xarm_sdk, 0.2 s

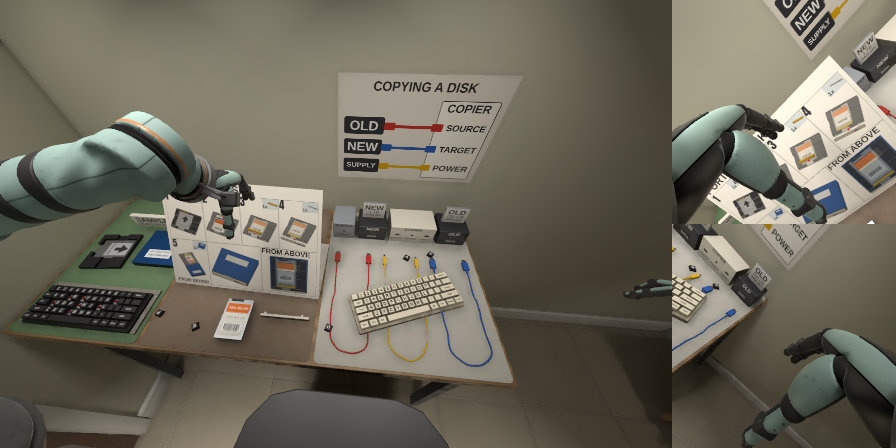R 302 -481 241, 0 0 -100, 100 0 0, 81, tips 13 -10 103, 18 89 104, 3 90 105. L 417 215 312, -1 0 -100, -100 0 1, 81, tips 13 10 103, 18 -89 104, 3 -90 105. Base. Head 5 43. Camera 119 5 627, 67 7 -74, 9 -100 -1
right.set_servo_cartesian([301.9, -480.5, 240.9, -179.7, -0.1, 90.1])
right.set_gripper_position(850)
right.move_thumb(12.6, -10.3, 103.3)
right.move_index(17.8, 89.0, 104.3)
right.move_middle(3.4, 89.6, 105.3)
left.set_servo_cartesian([417.0, 215.1, 312.3, 179.7, 0.2, -89.9])
left.set_gripper_position(850)
left.move_thumb(12.7, 10.3, 103.3)
left.move_index(17.8, -89.0, 104.3)
left.move_middle(3.4, -89.5, 105.2)
base.move(0.0, 0.0, 0.0)
head.move(5.3, 43.2)

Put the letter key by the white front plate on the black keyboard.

right.set_servo_cartesian([296.6, -479.0, 243.3, -180.0, 0.0, 90.1])
left.set_servo_cartesian([411.2, 216.7, 314.1, 179.9, 0.1, -89.9])
base.move(-0.7, 0.1, 0.0)
